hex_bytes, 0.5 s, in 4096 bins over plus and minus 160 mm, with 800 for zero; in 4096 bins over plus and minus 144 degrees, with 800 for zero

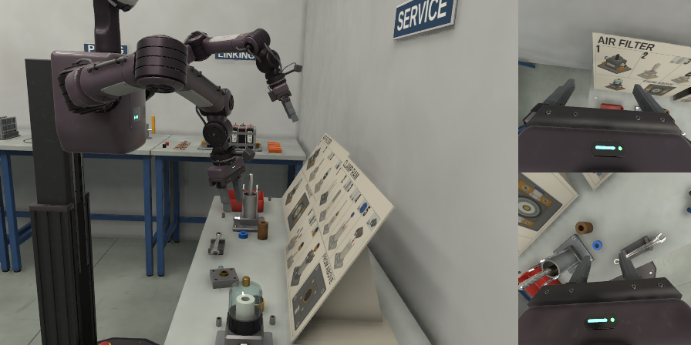R -58 349 1093, 22 97 9, -47 18 -86, 52. L 124 138 1470, 45 89 2, 4 0 -100, 110. Base. Camera 462, 1 23 97, 100 -4 0

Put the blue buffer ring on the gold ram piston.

7DE6E5BA67667B794C8678037F5808800800800000800800800
